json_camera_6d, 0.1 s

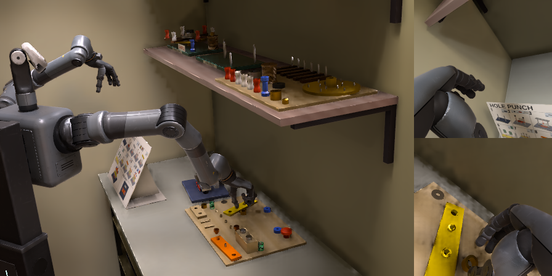R 141 260 1966, 7 94 33, 93 -18 31, 30, tips 17 23 123, 26 70 125, 6 70 124, -13 40 66. L -436 -225 2152, 7 94 33, -49 32 -81, 96, tips 17 13 122, 29 -106 123, 6 -107 125, -18 -107 121. Base. Camera 1779, -7 -94 -33
{"right": {"position": [0.141, 0.260, 1.966], "rotation": [-0.354, -0.289, 0.890, 0.933, -0.180, 0.313], "gripper": 0.030, "thumb": [0.017, 0.023, 0.123], "index": [0.026, 0.070, 0.125], "middle": [0.006, 0.070, 0.124], "ring": [-0.013, 0.040, 0.066]}, "left": {"position": [-0.436, -0.225, 2.152], "rotation": [0.868, 0.101, -0.486, -0.491, 0.320, -0.810], "gripper": 0.096, "thumb": [0.017, 0.013, 0.122], "index": [0.029, -0.106, 0.123], "middle": [0.006, -0.107, 0.125], "ring": [-0.018, -0.107, 0.121]}, "base": [0.000, 0.000, 0.000]}

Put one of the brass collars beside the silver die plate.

{"right": {"position": [0.142, 0.262, 1.966], "rotation": [-0.353, -0.289, 0.890, 0.933, -0.181, 0.311], "gripper": 0.030, "thumb": [0.017, 0.023, 0.123], "index": [0.026, 0.070, 0.125], "middle": [0.006, 0.070, 0.124], "ring": [-0.013, 0.041, 0.067]}, "left": {"position": [-0.436, -0.225, 2.152], "rotation": [0.868, 0.101, -0.486, -0.491, 0.320, -0.810], "gripper": 0.096, "thumb": [0.017, 0.013, 0.122], "index": [0.029, -0.106, 0.123], "middle": [0.006, -0.107, 0.125], "ring": [-0.018, -0.107, 0.121]}, "base": [0.000, 0.000, 0.000]}
